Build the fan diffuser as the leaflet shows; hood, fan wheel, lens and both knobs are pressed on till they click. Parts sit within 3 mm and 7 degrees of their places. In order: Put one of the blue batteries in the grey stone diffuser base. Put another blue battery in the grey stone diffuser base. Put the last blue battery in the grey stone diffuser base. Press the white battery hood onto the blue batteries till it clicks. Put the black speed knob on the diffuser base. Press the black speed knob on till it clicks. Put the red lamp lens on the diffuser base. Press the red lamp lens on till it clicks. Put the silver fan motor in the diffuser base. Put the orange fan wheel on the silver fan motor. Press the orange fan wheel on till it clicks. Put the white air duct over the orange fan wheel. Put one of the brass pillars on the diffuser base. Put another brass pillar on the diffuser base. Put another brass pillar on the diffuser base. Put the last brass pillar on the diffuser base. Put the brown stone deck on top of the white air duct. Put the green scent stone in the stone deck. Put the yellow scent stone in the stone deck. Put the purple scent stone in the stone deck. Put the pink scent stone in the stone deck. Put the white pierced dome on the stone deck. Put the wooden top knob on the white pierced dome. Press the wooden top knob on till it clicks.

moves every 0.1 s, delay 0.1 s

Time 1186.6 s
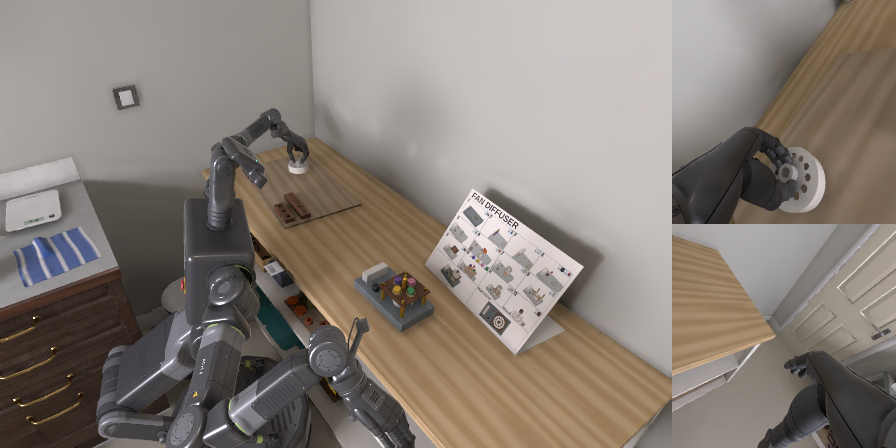C537 R518713367500600500587500451096t515488623i521606624m504606625r487607622l472604602e433708360 L453741696500600500400500492018t515470624i524437625m506438625r490460559l479460554e393701630

Lr500499498l500499498
hold
L501497497
L506489486500503500500m499509496r500499499l500499499
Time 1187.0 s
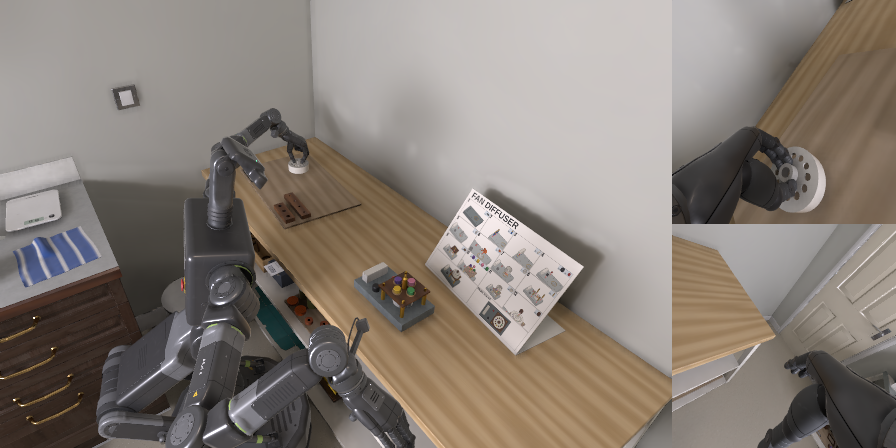C537 R518713367500600500587500451096t515488623i521606624m504606625r487607622l472604602e433708360 L453741696500600500400500492017t515470624i523437625m507438626r490459557l479459551e393701630

L512482472500506500500
L519482457500509500500
L524486446500511500500t501482494r499498499
L526490443499512500500
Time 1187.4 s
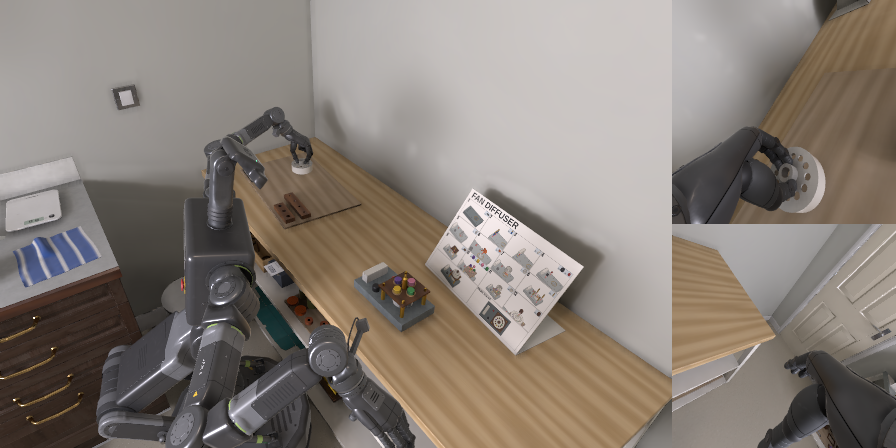C537 R518713367500600500587500451096t515488623i521606624m504606625r487607622l472604602e433708360 L459736682500600500400500502017t515470624i523437625m506438625r490458556l478458551e387700629

L526491441499512500500
L526491441499512500500
L526490442500512500500
L527490442500512500500
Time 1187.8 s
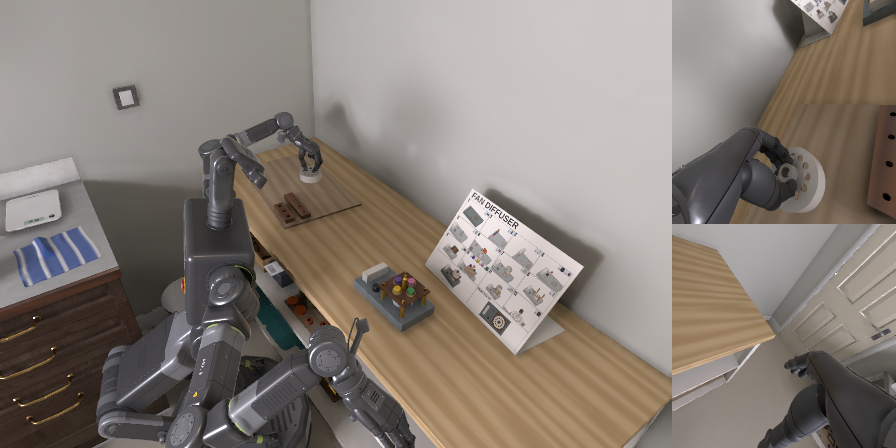C537 R518714367500600500587500451096t515488623i521606624m504606625r487607622l472604602e433708360 L470732658500600500402500519017t515470624i523437625m506438625r490457556l478458551e382700628

L527491442499512500500
L526491442499512500500
L526491443499512500500
Re500500501 L526491443499512500500e524498504
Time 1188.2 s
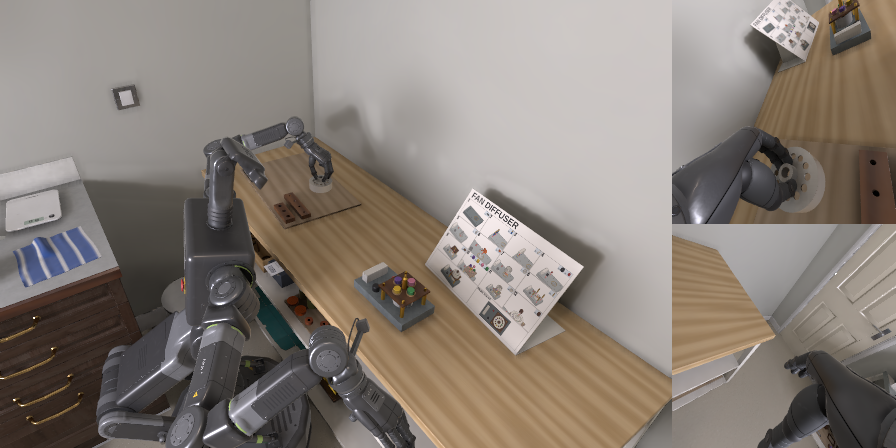C537 R518714367500600500587500451096t515488623i521606624m504606625r487607622l472604602e433708360 L481728633500600500407500536017t515470624i523437625m506438625r490457556l478458551e386700629

L526491443499512500500e527497504
L525490442500512500500t500483495e533497503
L525491443500511500500e536498502
Re498497500 L526490442500512499500
